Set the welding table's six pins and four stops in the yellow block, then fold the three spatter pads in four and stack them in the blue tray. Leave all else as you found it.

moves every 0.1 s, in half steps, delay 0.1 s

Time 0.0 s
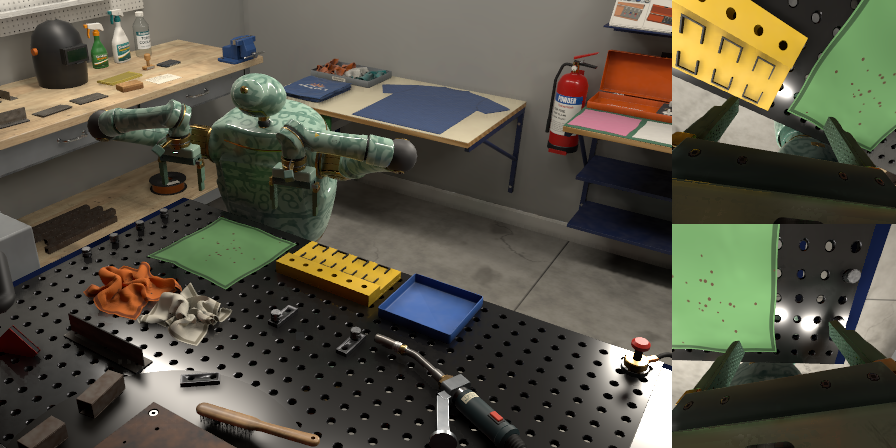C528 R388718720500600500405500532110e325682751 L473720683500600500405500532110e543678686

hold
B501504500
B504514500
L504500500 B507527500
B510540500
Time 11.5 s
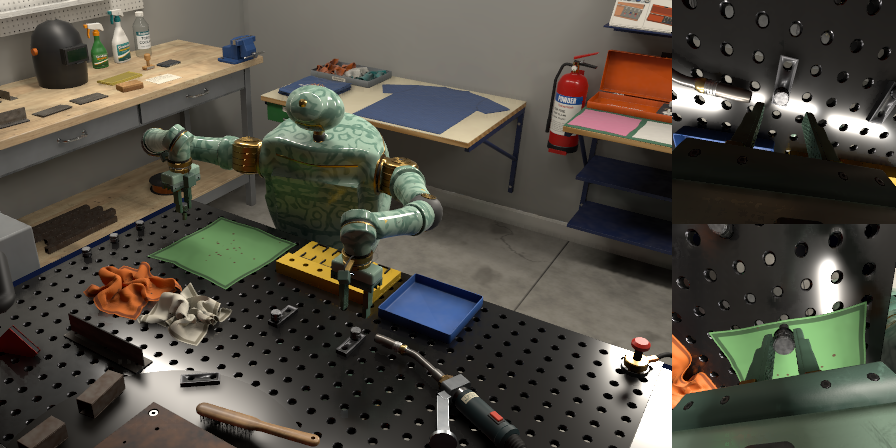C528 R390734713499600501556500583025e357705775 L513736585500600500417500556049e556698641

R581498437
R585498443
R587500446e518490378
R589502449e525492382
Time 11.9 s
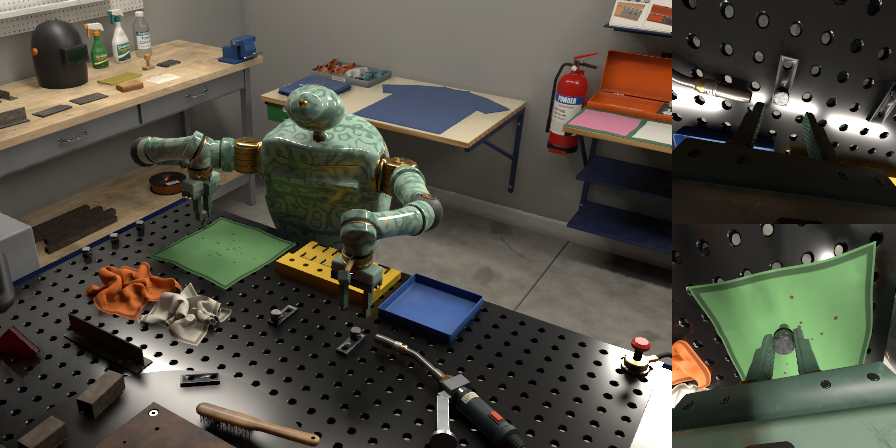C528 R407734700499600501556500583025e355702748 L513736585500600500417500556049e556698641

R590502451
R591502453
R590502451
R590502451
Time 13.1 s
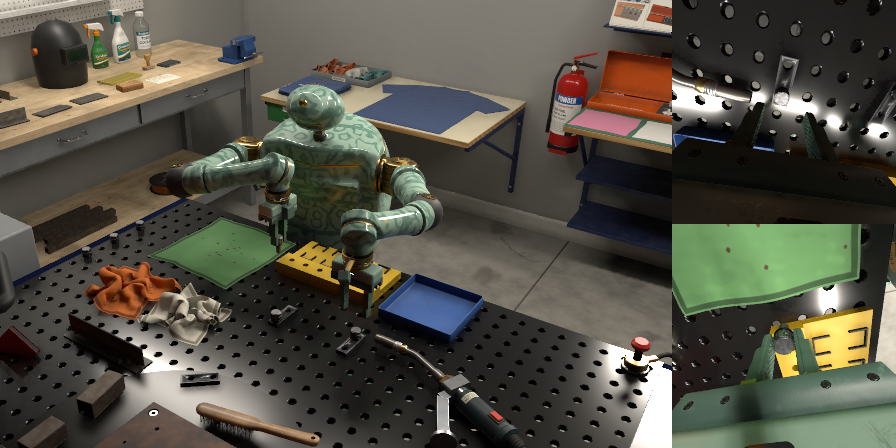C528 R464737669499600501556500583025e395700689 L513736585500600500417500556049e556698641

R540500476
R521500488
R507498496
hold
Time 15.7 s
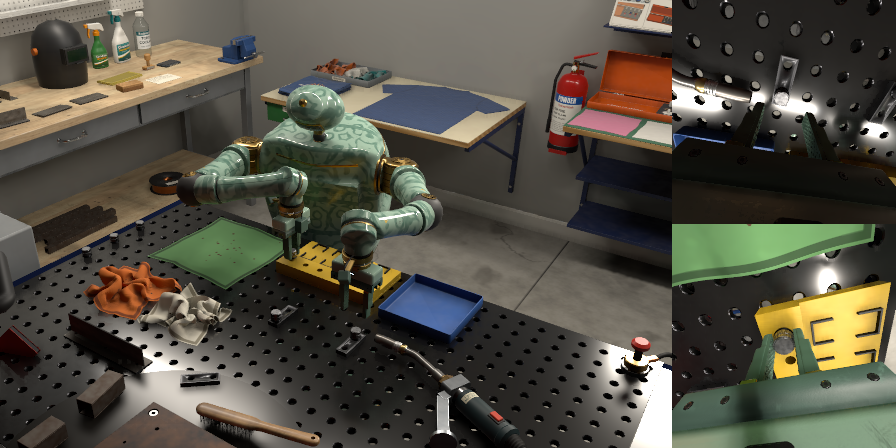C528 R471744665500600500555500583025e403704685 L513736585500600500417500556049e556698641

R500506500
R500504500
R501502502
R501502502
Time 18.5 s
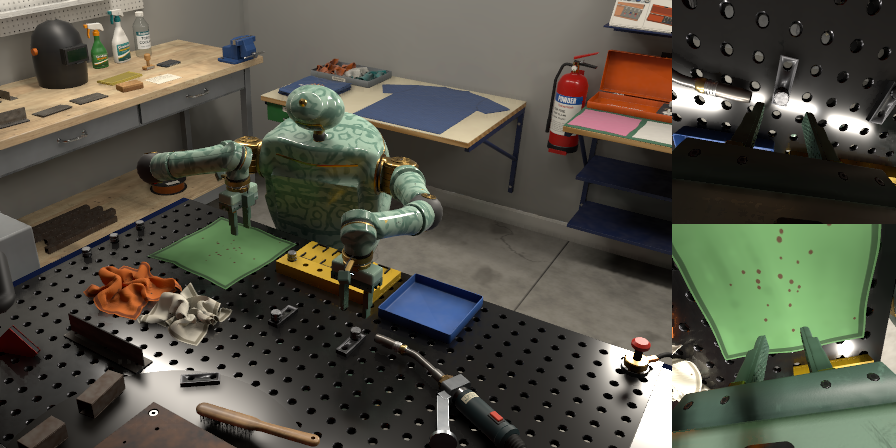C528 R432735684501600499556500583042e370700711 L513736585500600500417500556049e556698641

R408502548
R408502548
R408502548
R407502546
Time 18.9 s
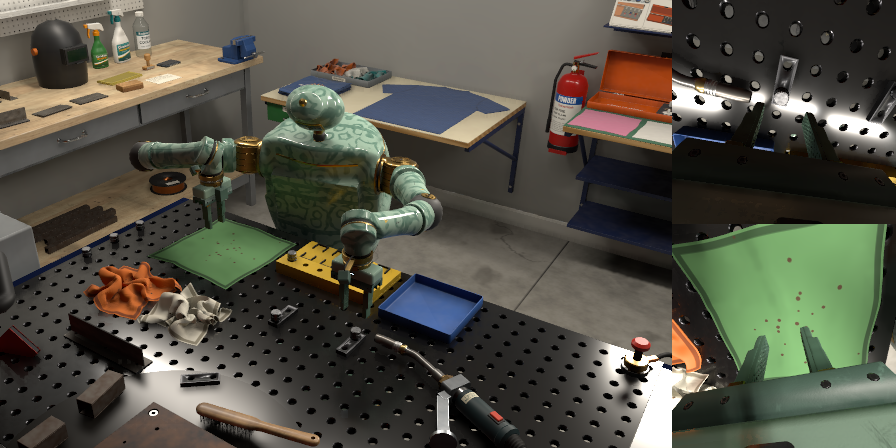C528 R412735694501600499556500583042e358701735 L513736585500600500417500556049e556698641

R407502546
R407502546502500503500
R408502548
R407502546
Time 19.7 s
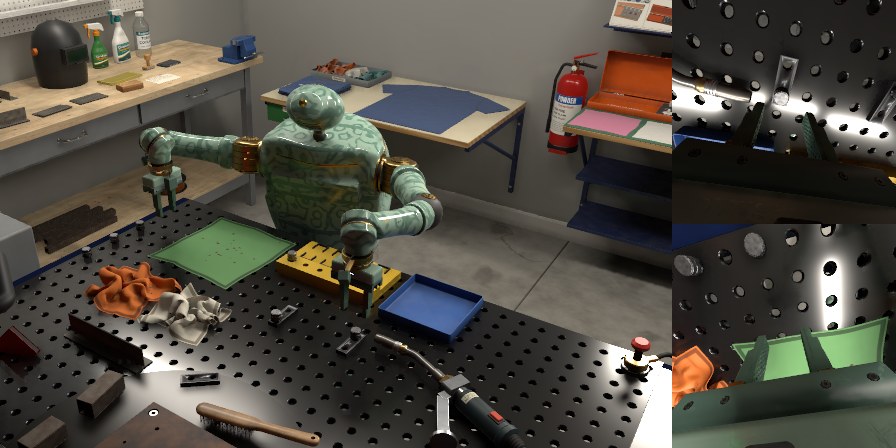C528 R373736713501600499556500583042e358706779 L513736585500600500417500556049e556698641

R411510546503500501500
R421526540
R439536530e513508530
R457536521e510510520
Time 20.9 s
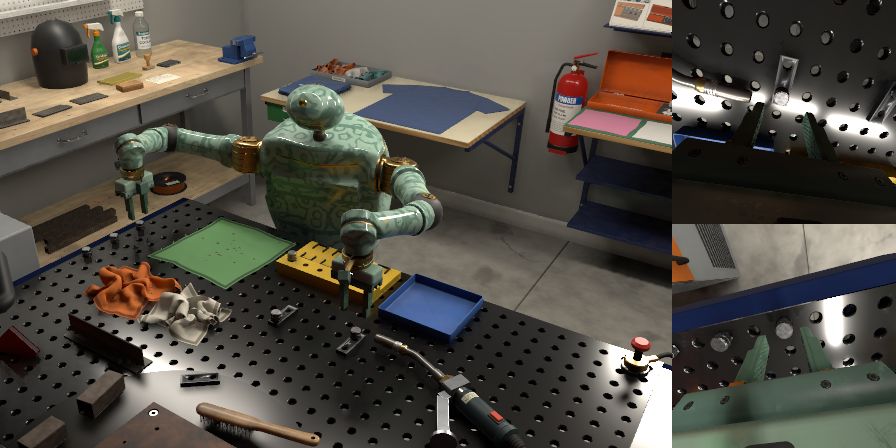C528 R351746724500600501556499583039e363708793 L513736585500600500417500556049e556698641

R501526502498500501500
R501530502
R503528501
R500524500
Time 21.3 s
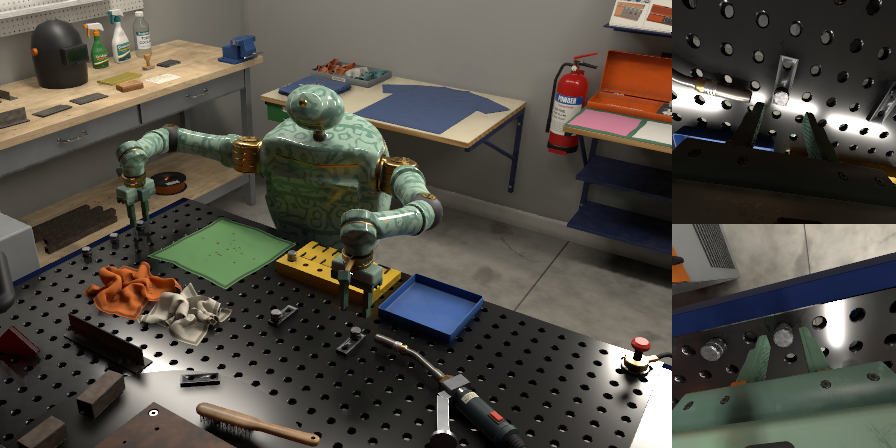C528 R351752724500600500556500583039e364709794 L513736585500600500417500556049e556698641

R500518500
R501508502
hold
hold
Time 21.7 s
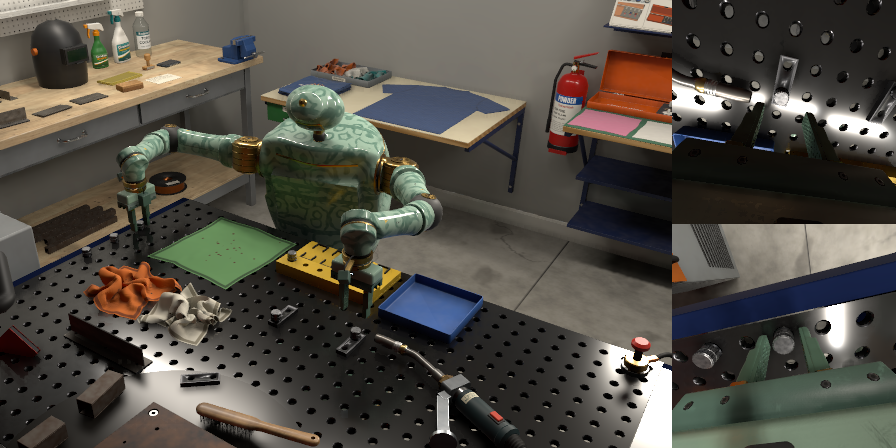C528 R351755724500600500556500583039e364709795 L513736585500600500417500556049e556698641

R500500500500500500473
hold
hold
hold
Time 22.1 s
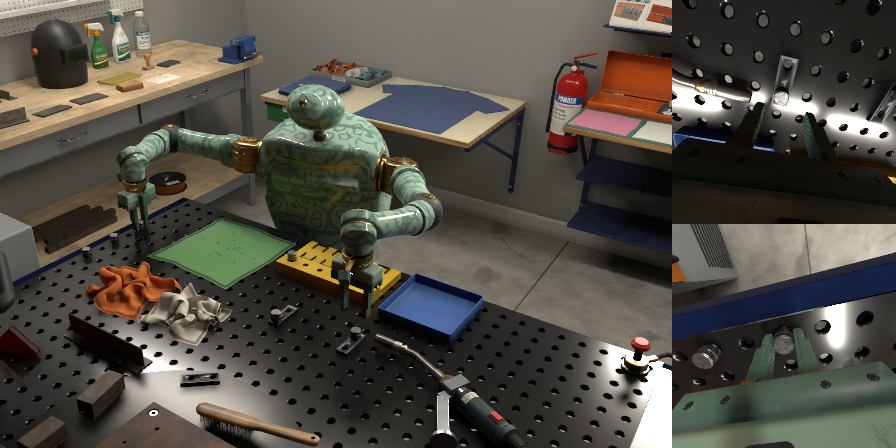C528 R351755724500600500556500583025e364709795 L513736585500600500417500556049e556698641

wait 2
R500494500
R500488500
R501482502
R501476502
R501472502
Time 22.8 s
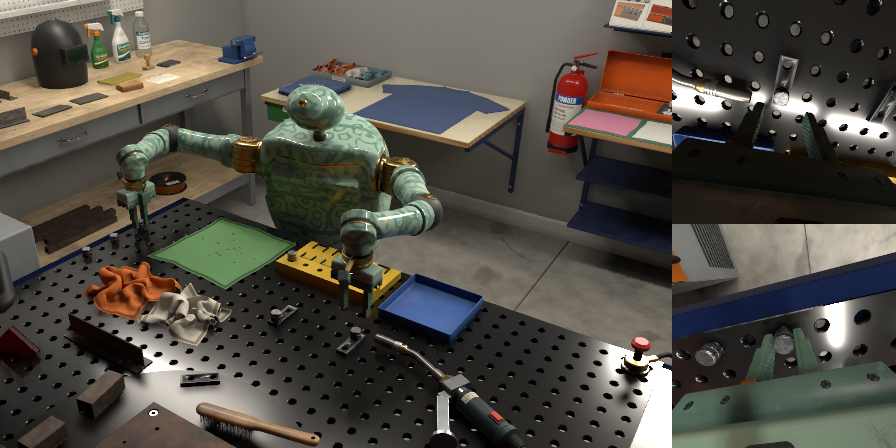C528 R351753724500600500556500583025e364709795 L513736585500600500417500556049e556698641

R500468500
R500468500e496502493
R500468500
R500464500
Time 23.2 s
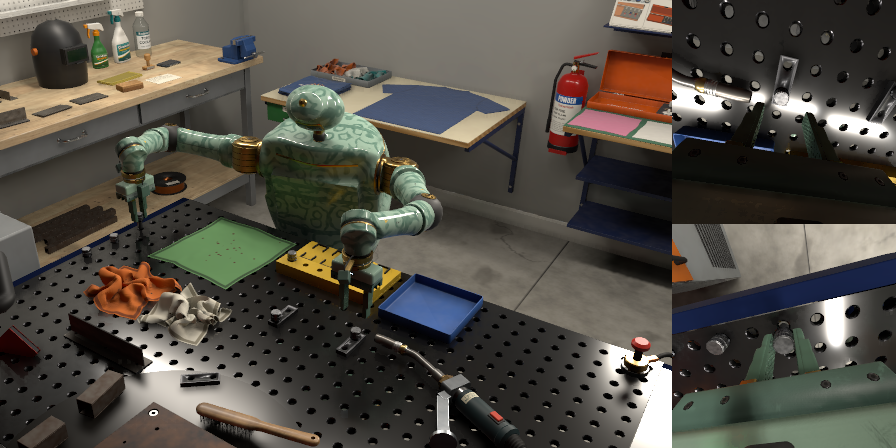C528 R351747724500600500556500583025e364709794 L513736585500600500417500556049e556698641

R501458502
R506444499
R516434492
R542448477
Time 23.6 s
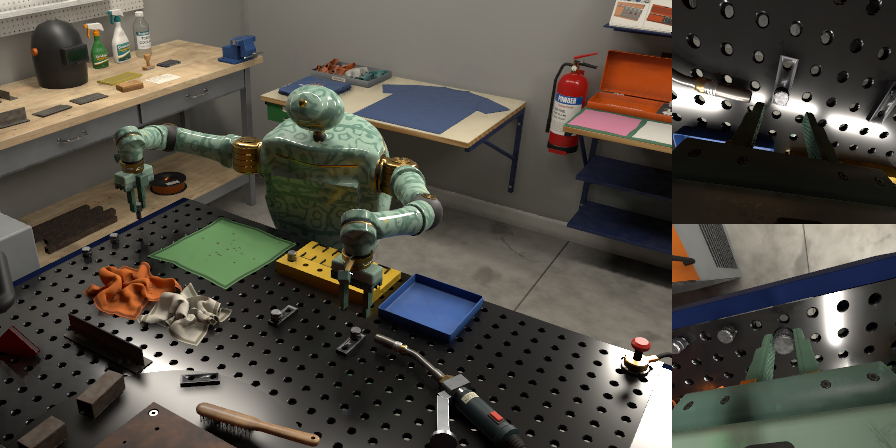C528 R351738724500600500556500583025e363707792 L513736585500600500417500556049e556698641

R569470463
R583486455
R589494454
R587498455
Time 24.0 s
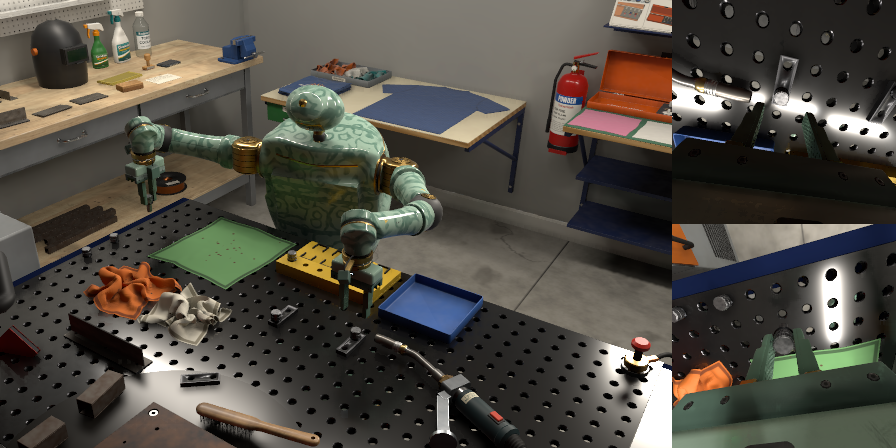C528 R364730717499600500556500583025e359705783 L513736585500600500417500556049e556698641

R589498454
R588496452
R588496452e490488413
R589498454
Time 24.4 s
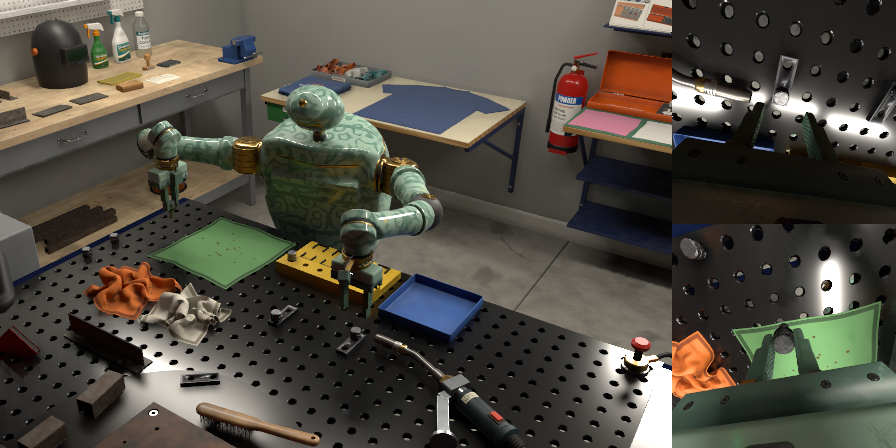C528 R383730707499600501556500583025e355704767 L513736585500600500417500556049e556698641

R589498454
R589498454498500497500
R588498452
R589498454
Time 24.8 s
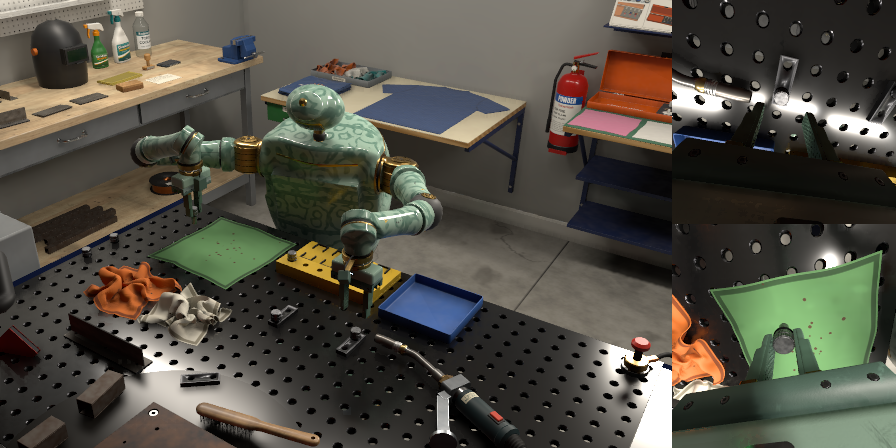C528 R401729697499600501556500583025e356703745 L513736585500600500417500556049e556698641

R589498454
R589498454
R588498452e550488405
R588498452e554480414
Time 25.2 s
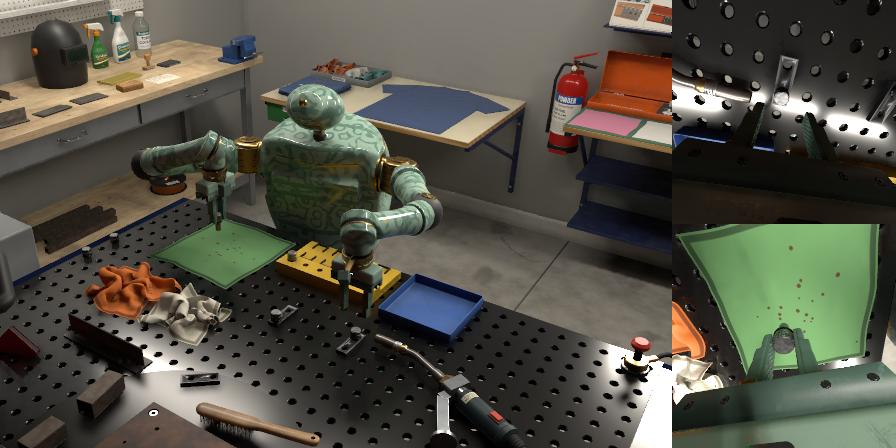C528 R420729687500600501556499583025e363703722 L513736585500600500417500556049e556698641

R589496454e562486416
R589496454
R588498452
R589500454
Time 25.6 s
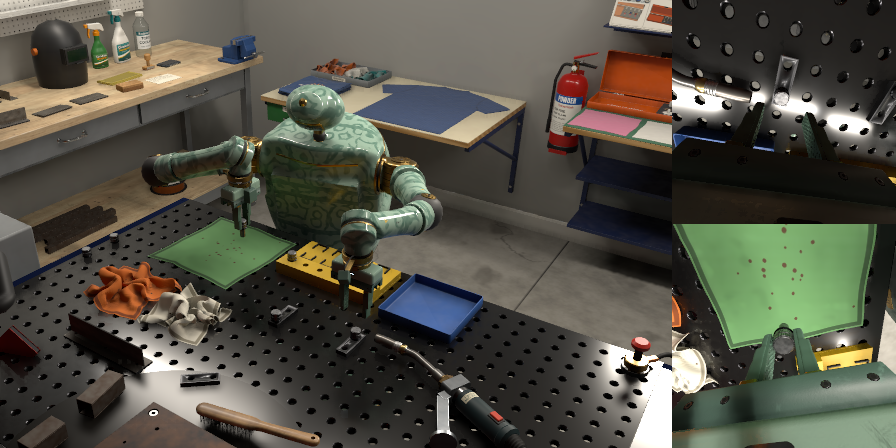C528 R439729677500600501556499583025e377699704 L513736585500600500417500556049e556698641

R590500456
R591498457
R592498459497500499500e582500451
R593500461
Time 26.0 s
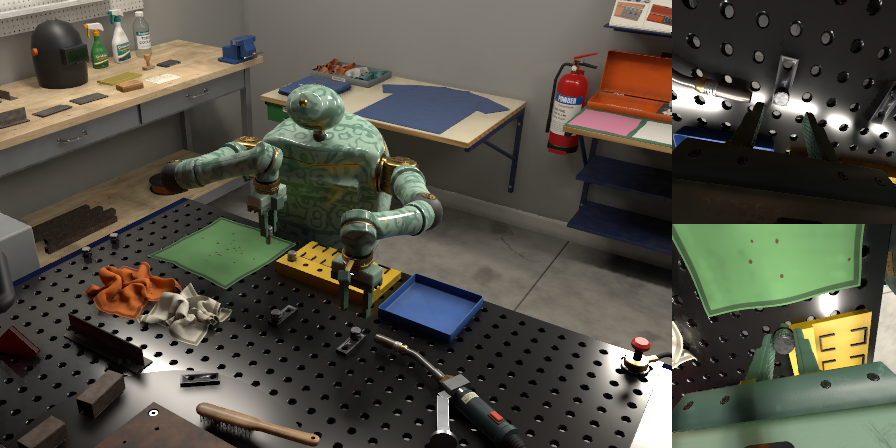C528 R458729667500600501556499583025e393697690 L513736585500600500417500556049e556698641

R591504462
R579512469
R563524476
R536532486
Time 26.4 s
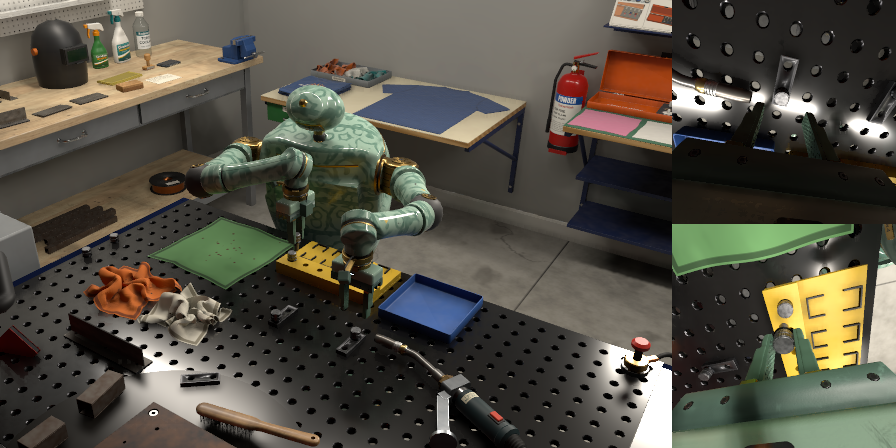C528 R476730660499600501556499583025e411697683 L513736585500600500417500556049e556698641

R513534495
R500522500
hold
hold
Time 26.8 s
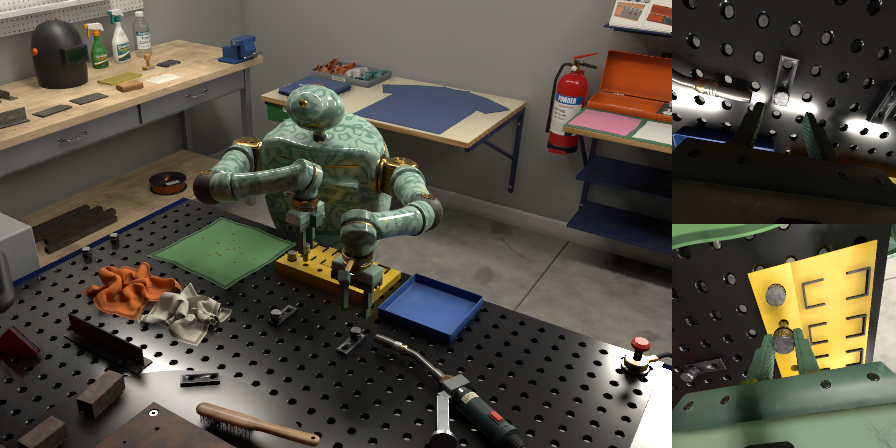C528 R481736658500600501556500583025e415701681 L513736585500600500417500556049e556698641

hold
R500502500
R500506500
R501508502
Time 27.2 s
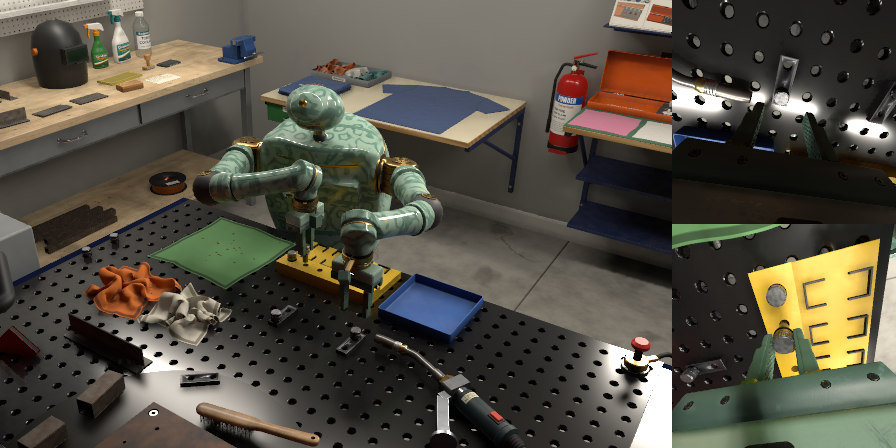C528 R481737658500600500556500583025e415701681 L513736585500600500417500556049e556698641

R501508502
R501508502
R499506503
R499504503
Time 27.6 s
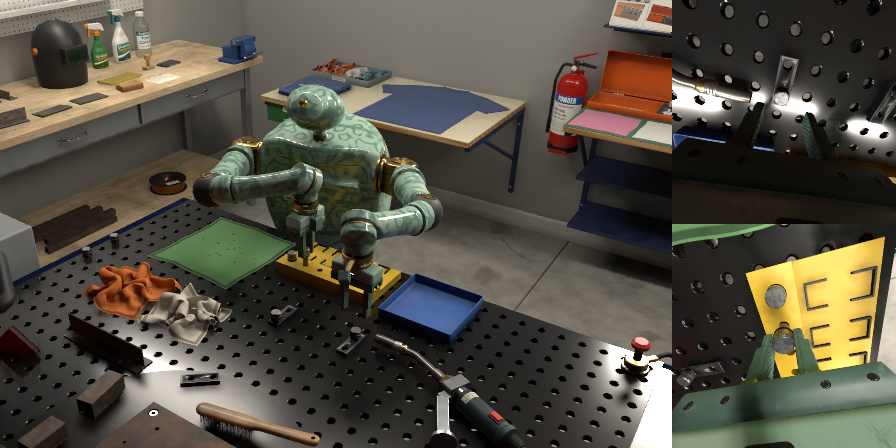C528 R481739658500600500556500583025e415703681 L513736585500600500417500556049e556698641

R501504502
R501504502
R500504500
R500504500
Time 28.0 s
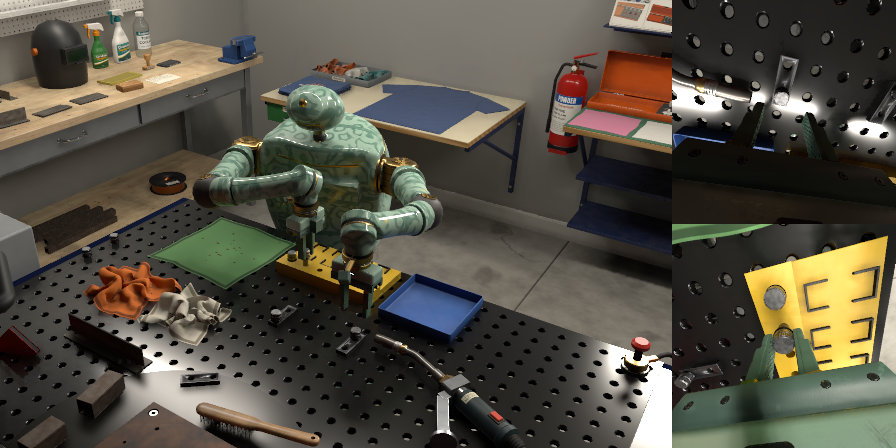C528 R481740658500600500556500583025e415704681 L513736585500600500417500556049e556698641

R501504502
R499504503
R499506503
R499508503
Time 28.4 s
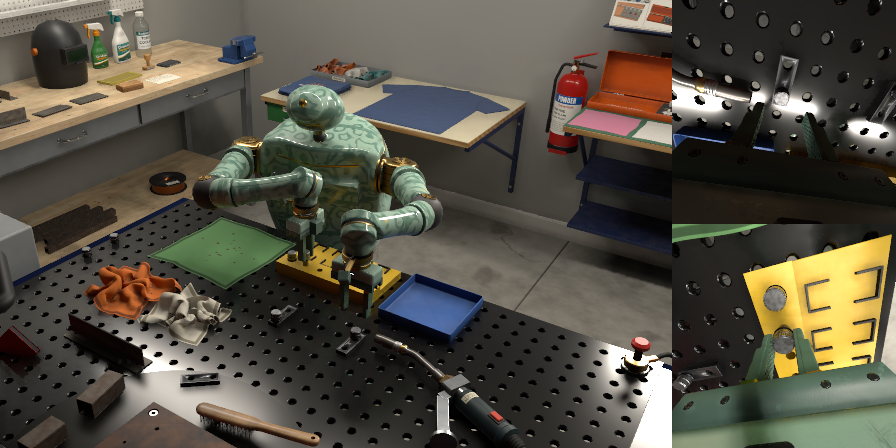C528 R481742658500600500556500583025e415705681 L513736585500600500417500556049e556698641

R501510502
R501508502
R501508502
R500506500e500514500
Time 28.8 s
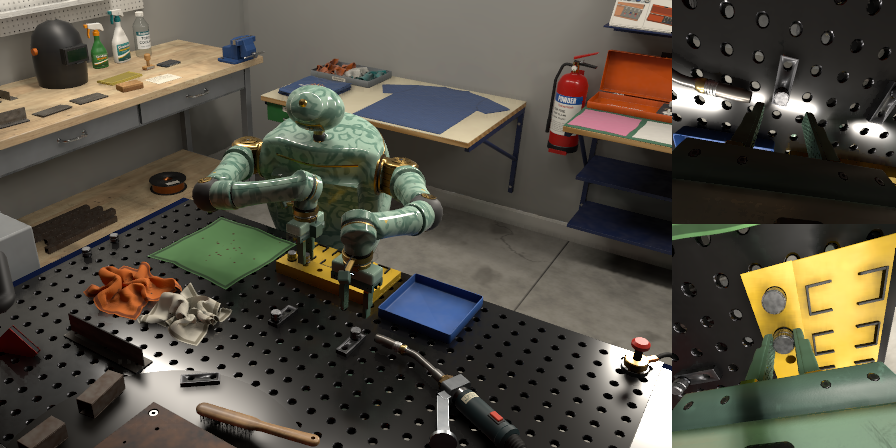C528 R481744658500600500556500583025e414706681 L513736585500600500417500556049e556698641

R500506500
R501506502
R501506502
R499504503
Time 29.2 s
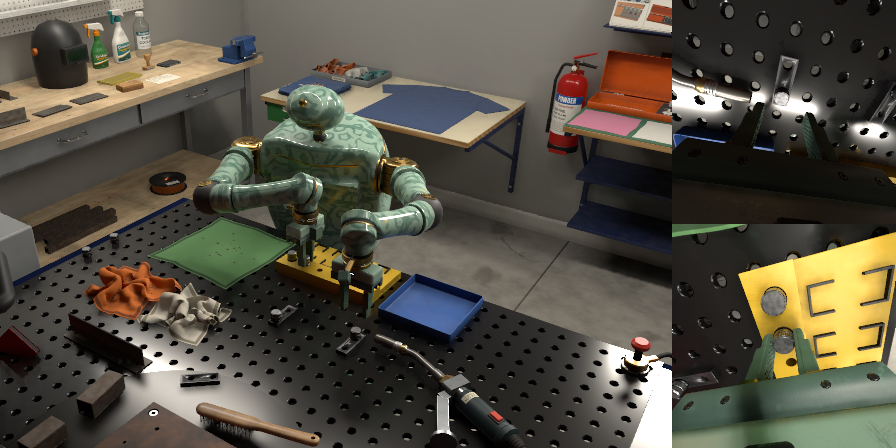C528 R481746658500600500556500583025e414708681 L513736585500600500417500556049e556698641

R499502503
hold
hold
R501498502
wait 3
R498498501500500500517
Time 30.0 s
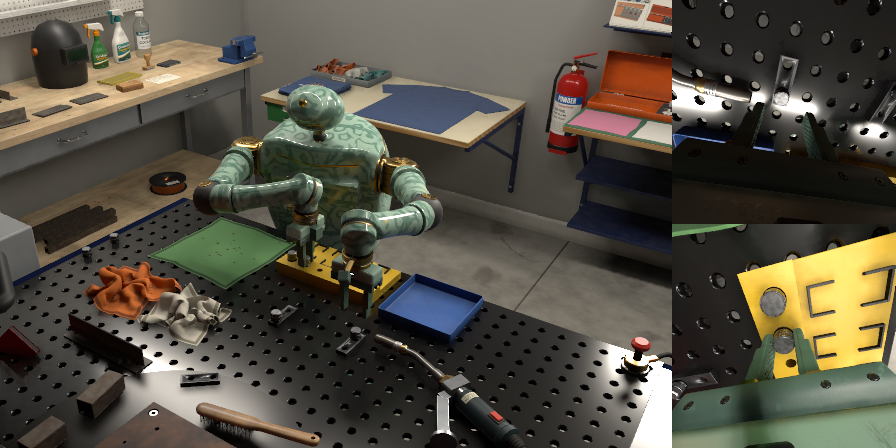C528 R481746658500600500556500583025e414709681 L513736585500600500417500556049e556698641

hold
hold
R501500502
R501494502
R501480502
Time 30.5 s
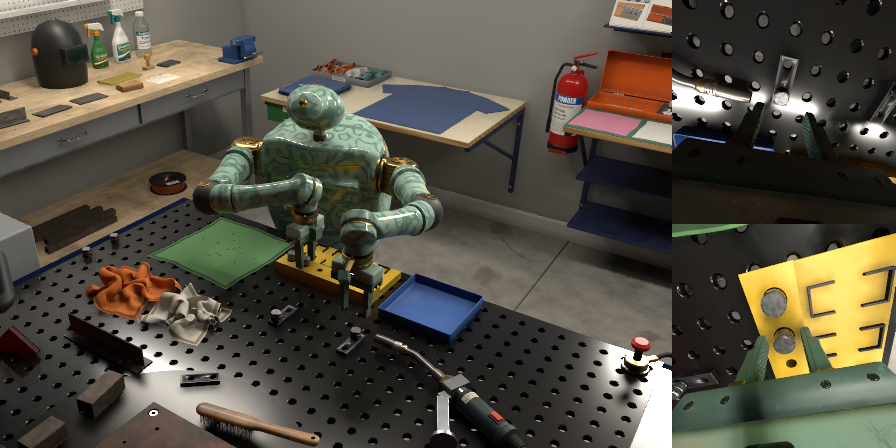C528 R481746658500600500556500583042e414709681 L513736585500600500417500556049e556698641

R498462501
R493442504
R476436510
R444454519
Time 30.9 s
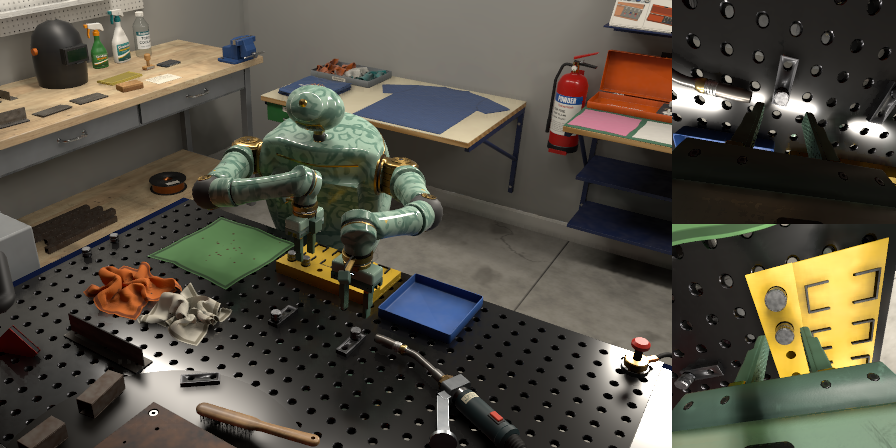C528 R480739658500600500556500583042e414703681 L513736585500600500417500556049e556698641

R416478527
R405494531500502500500e411510534
R403500532
R406502533
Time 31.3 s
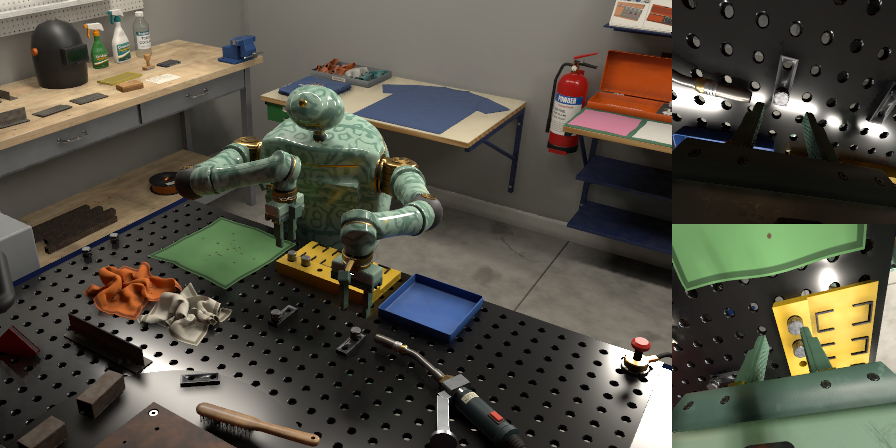C528 R465732663500600500556500583042e400700687 L513736585500600500417500556049e556698641

R406502533
R404502534
R401502533
R403502532e429508573
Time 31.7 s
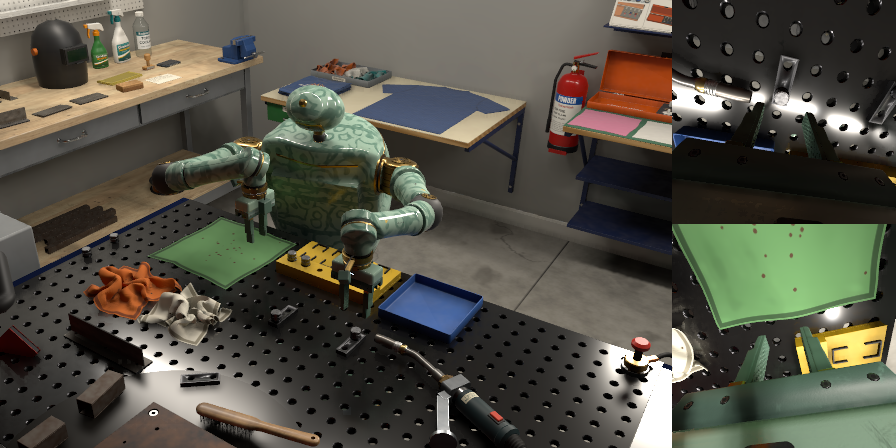C528 R445733670500600499556500583042e382701698 L513736585500600500417500556049e556698641

R406502533
R404502534
R403502532
R401502533
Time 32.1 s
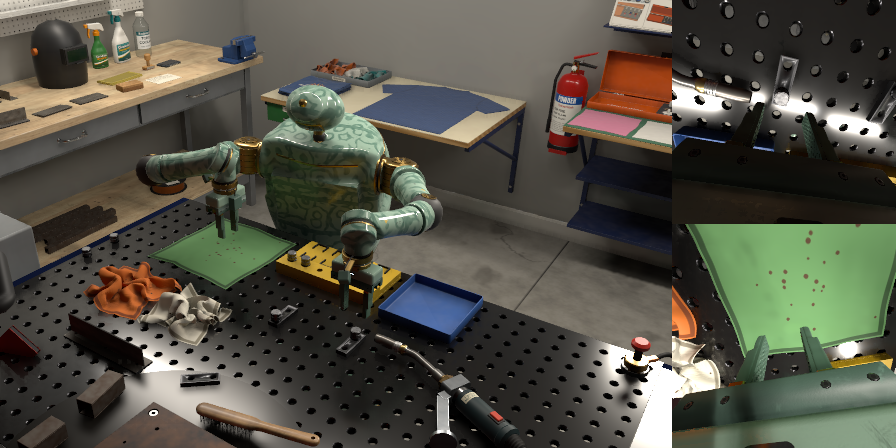C528 R424733676501600499556500583042e367702715 L513736585500600500417500556049e556698641

R401502533
R405500531
R405500531
R404502534
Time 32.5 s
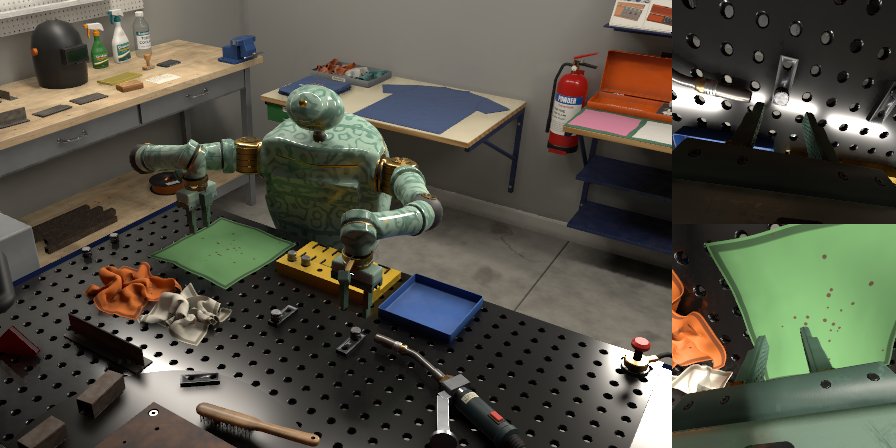C528 R403734683501600499556500583042e358702736 L513736585500600500417500556049e556698641

R404502534
R403502532501500502500
R403502532
R403502532
